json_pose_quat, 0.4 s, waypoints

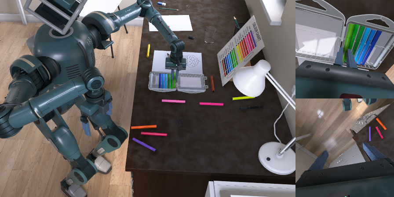R 400 -221 1064, -1 -1 -100, 0 100 -1, 110. L 353 450 781, 0 0 -100, -87 -50 1, 12. Base. Camera 972 -772 1937, -39 60 -70, 83 55 1
{"right": {"position": [0.400, -0.221, 1.064], "rotation": [0.004, 0.000, -1.000, 0.004], "gripper": 0.110}, "left": {"position": [0.353, 0.450, 0.781], "rotation": [0.003, 0.865, -0.502, -0.001], "gripper": 0.012}, "base": [0.000, 0.000, 0.000]}

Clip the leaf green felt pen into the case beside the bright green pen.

{"right": {"position": [0.400, -0.222, 1.064], "rotation": [0.000, 0.000, -1.000, 0.000]}, "left": {"position": [0.353, 0.451, 0.781], "rotation": [-0.001, 0.864, -0.503, -0.001], "gripper": 0.027}, "base": [-0.001, 0.000, 0.000]}
